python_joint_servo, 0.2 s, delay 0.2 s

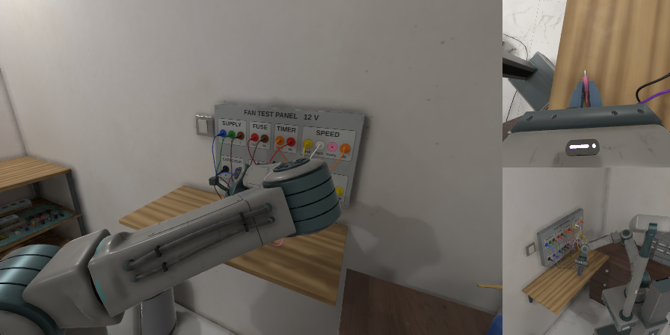R joints 16 72 74 105 -45 57 -71, 406 332 34, -39 32 -86, 63 78 0, 10. Torso joints 554. Base. Camera 212 -313 487, 42 84 -34, 90 -44 2
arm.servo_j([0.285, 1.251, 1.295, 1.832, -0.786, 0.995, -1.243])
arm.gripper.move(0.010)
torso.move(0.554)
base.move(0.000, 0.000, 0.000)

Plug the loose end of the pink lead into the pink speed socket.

arm.servo_j([0.425, 1.093, 1.334, 1.992, -0.739, 0.920, -1.070])
arm.gripper.move(0.000)
